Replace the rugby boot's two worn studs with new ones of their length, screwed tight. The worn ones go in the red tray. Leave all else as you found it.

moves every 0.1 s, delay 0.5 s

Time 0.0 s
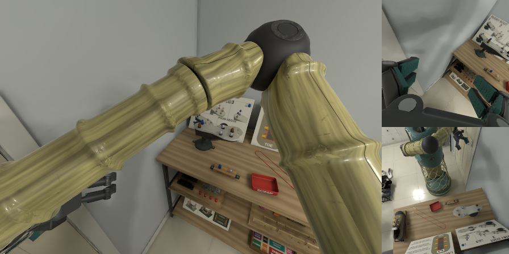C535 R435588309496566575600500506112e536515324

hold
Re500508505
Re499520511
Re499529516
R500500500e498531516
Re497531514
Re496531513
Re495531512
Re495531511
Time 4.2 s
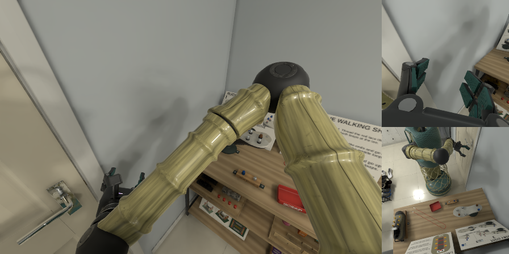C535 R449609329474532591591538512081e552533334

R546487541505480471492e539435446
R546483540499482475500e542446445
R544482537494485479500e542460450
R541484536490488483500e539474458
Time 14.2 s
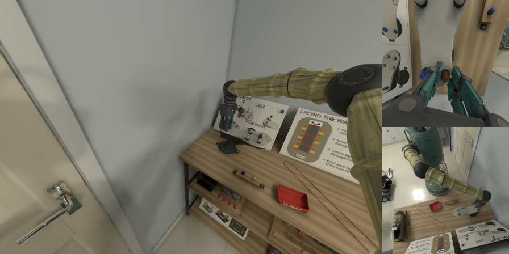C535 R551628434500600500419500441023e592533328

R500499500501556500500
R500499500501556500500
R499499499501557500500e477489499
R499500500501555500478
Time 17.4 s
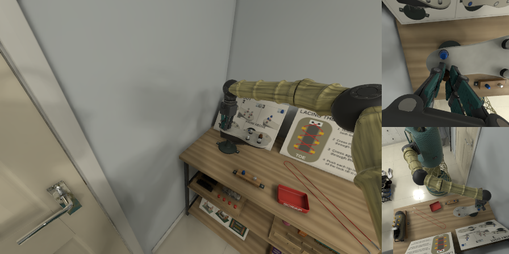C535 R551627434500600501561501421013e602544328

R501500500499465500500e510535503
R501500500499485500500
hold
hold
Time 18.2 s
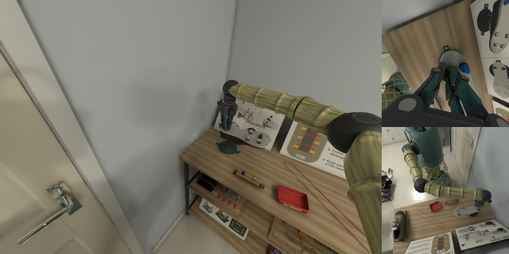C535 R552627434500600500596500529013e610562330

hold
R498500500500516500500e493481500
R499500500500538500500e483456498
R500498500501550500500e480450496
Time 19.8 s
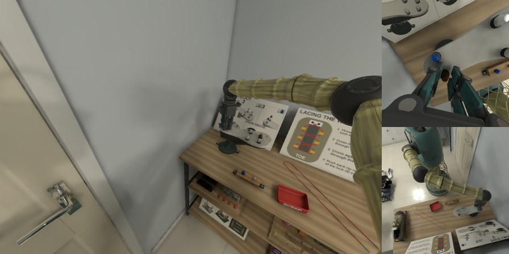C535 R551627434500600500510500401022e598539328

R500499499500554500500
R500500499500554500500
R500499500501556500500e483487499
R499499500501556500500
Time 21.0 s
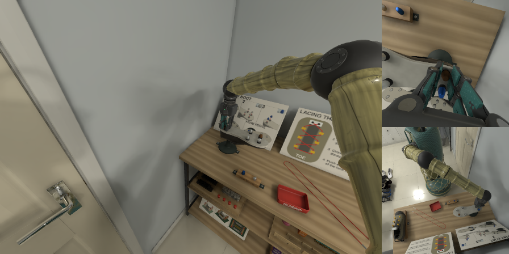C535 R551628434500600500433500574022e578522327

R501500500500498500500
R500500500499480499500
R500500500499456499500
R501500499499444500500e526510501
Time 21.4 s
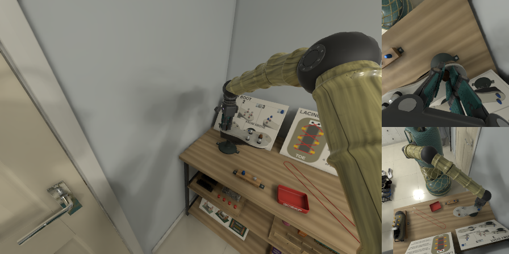C535 R551628434500600500494500600014e569519326

R501500499499443500500
R501500500499444500500
R501500500499443500500e523514502
R500500500499443500500
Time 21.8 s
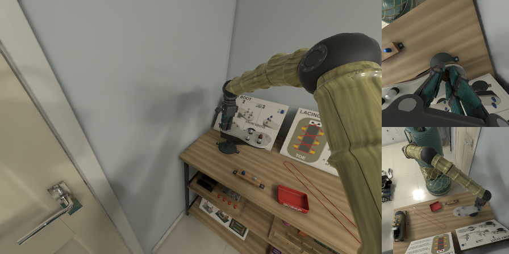C535 R551628434501600500473500596013e570520326

R501500500498443500500e520515502
R501500500499445499500
R501500500499445499500e517514501
R501500500499446500500
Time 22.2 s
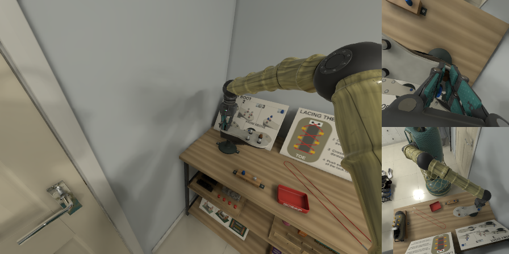C535 R551627434500600501409500542013e580523327

R501500500499446500500
R501500500499446499500e517519502
R501500500499447499500
R501500500499446500500e513517502
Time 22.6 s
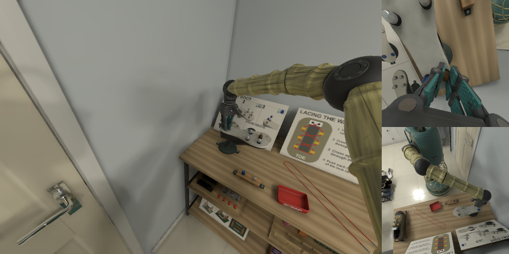C535 R551628434500600501408500460013e589529327

R501500500499447500500
R501500500499448500500e509514502
R501500500499448500500
R501500500499449500500e507512501
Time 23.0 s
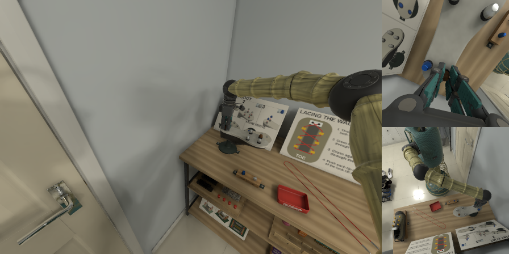C535 R551627434500600500467500406013e596536328

R501500500499449499500
R501500500499448499500e505512502
R501500500499448499500e507516502
R500501500499449499500e513532503
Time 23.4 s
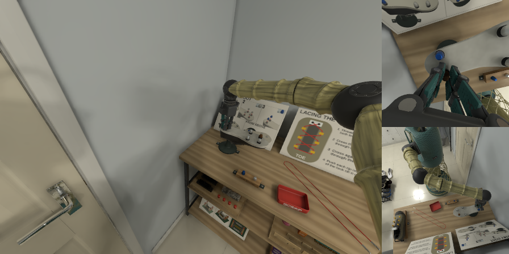C535 R551627434500600501545501411013e601542328

R500501499499449500500e516544504
R501500500499464500500e511534502
R501501500499485500500
hold
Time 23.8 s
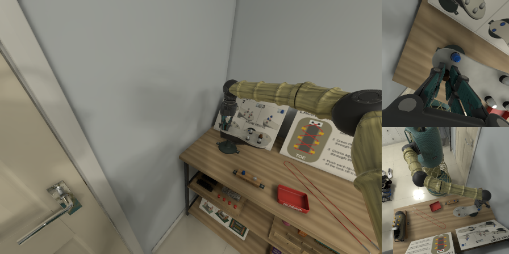C535 R551627434500600501595500468013e604547328

hold
R501501500500500500514
R501501499500500500509
hold
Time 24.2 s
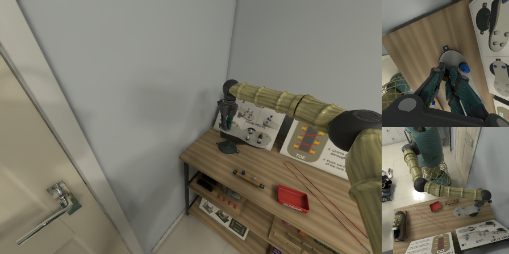C535 R551627434500600501596500528013e609561329

hold
R498499500500507500500e496492501
R497499500500527500500e488469499
R498499500500545500500e478450498
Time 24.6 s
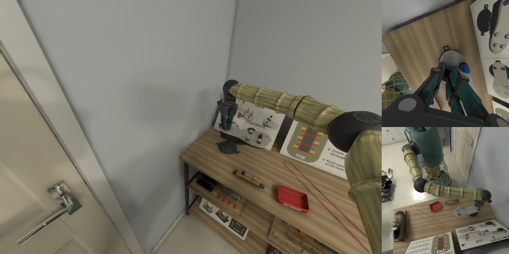C535 R552627434500600501596500529020e609562330

R501498500501552500500
R502498500501552500500
R502500500501552500500
R500500500501552500500
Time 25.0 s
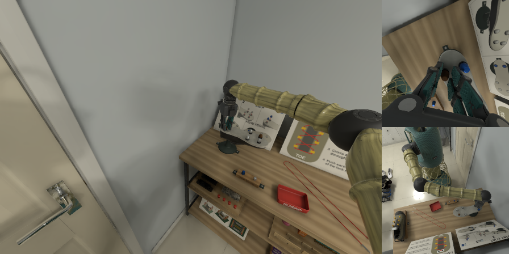C535 R551627434500600500598500520022e609560329

R498499500501552500500e492489499
R499499500500553500500
R501500500500554500500
R500499500501554500500e491488499
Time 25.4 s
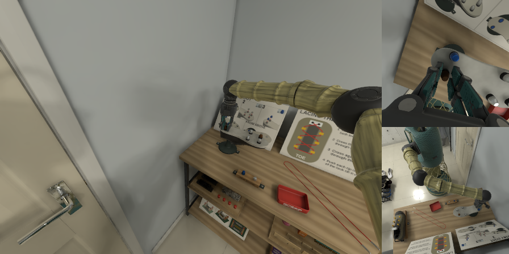C535 R552628434500600500584500446022e602545328

R500499500501554500500
R500499500501554500500
R500500499500553500500e487487499
R499499500501554500500
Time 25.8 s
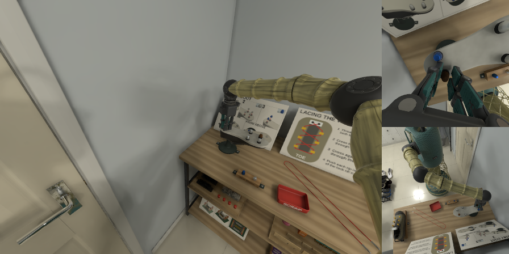C535 R551627434500600500520500402022e598539328

R500500500501554500500e485487499
R499500500501554500500
R499500499500555500500e483489500
R499499499500556500500
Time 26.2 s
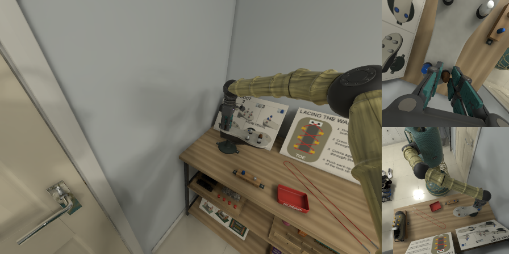C535 R551627434500600500442500418022e593534328

R500499500501556500500
R500499500501557500500e479489499
R500499500501557500500
R500500500501557500500
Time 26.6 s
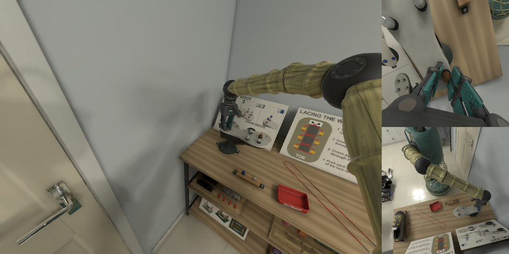C535 R551628434500600500401500487022e587528327

R499499500501558500500e476491500
R499499499500549500478
R500500500500527500500
hold
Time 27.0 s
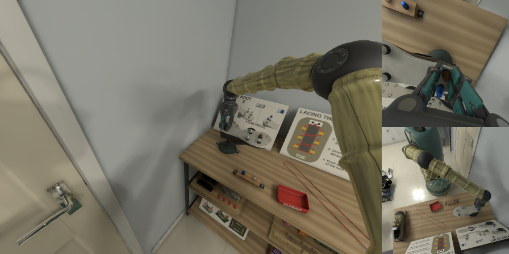C535 R551627434500600500425500566022e578523327

hold
R500500499500490500500
R500500499500467500500
R500500499499449500500e524508501
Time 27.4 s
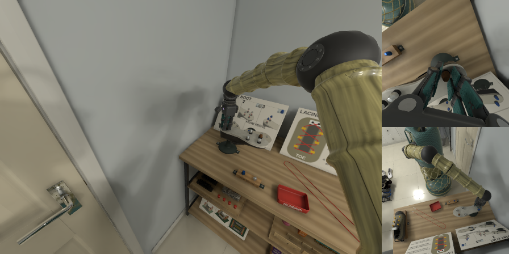C535 R551628434500600500492500600017e568519326

R501500499499443500500
R501500499499442500500
R501500500499443500500e523513502
R500500500499444500500
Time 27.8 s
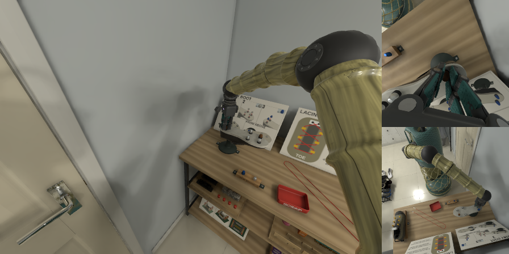C535 R551628434500600500482500598013e568519326

R501500500499444499500e521514502
R501500500499444499500
R501500500499445500500
R501500500499446500500e517515501
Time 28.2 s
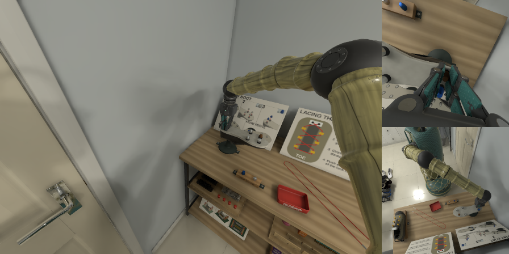C535 R551628434500600501414500551013e578522326

R501500500499445499500
R501500500499446499500
R501500500499447500500e517518502
R501500500499446500500e519521502
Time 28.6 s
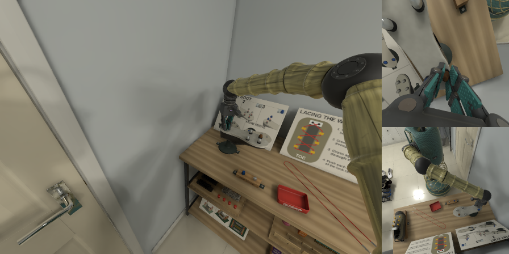C535 R551628434500600501405500470013e587528327

R501500500499446500500
R501500500499446499500e510515501
R501500500499447499500
R501500500499448500500
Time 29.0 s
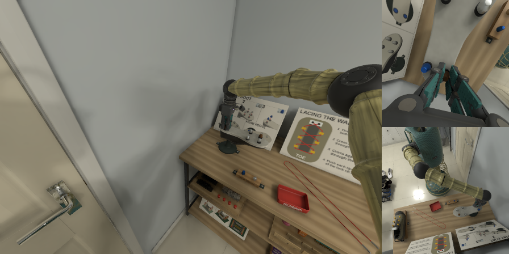C535 R551627434500600500458500409013e593533327

R501500500499448500500e508513501
R501500500499448499500
R501500500499448500500e507514502
R500500499499449500500e514530503
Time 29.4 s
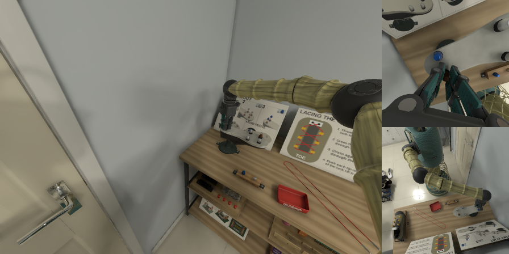C535 R551627434500600500537500407013e600541328

R500501499499449499500e517547505
R501500500499456500500e512537503
R501500500499476500500
hold
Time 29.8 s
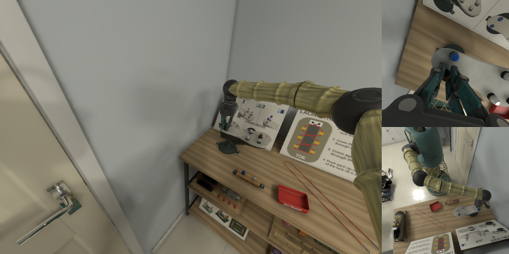C535 R551627434500600501592500461013e603546328

hold
R501501499500500500515
R501501499500500500509
hold
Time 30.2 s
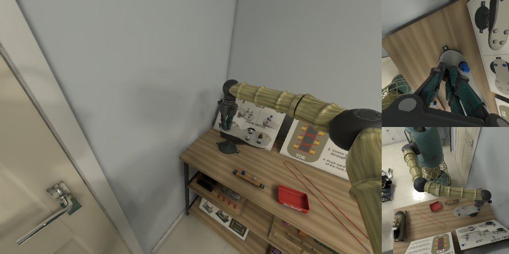C535 R551627434500600501596500527013e609560329

R499500500
R498499500499502500500
R497499500500519500500e491479500
R498500500501542500500e481453498
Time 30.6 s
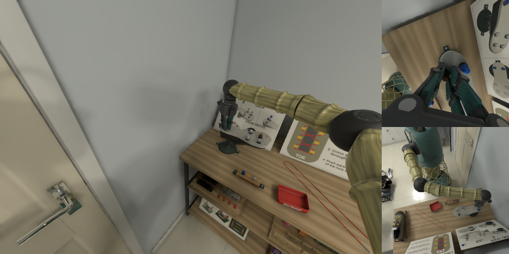C535 R552627434500600501596500529021e609560329

R501498500501553500500e480453496
R502497499501553500500
R502499500501552500500
R501500500500552500500e492490500
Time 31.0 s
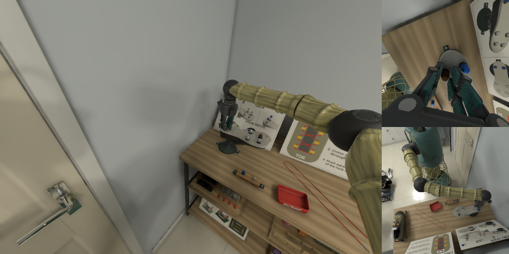C535 R551627434500600500597500525022e609560329

R499499500500552500500
R498499500501552500500
R499499500501553500500e490487499
R500500499501554500500
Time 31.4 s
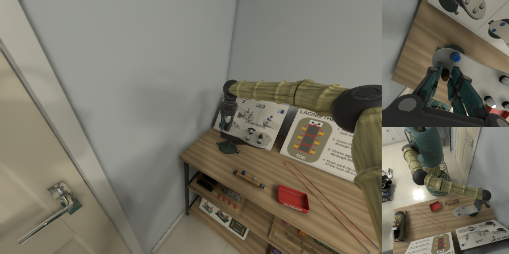C535 R552627434500600500587500451022e602544328

R501500500501554500500e490488499
R500499500501554500500
R499500500500554500500
R499499500500554500500e486488499
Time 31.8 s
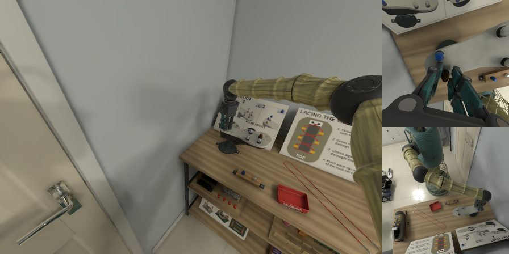C535 R551627434500600500526500403022e598539328

R499500500501554500500
R500499500501554500500
R500499499501555500500e483488499
R499499500501556500500
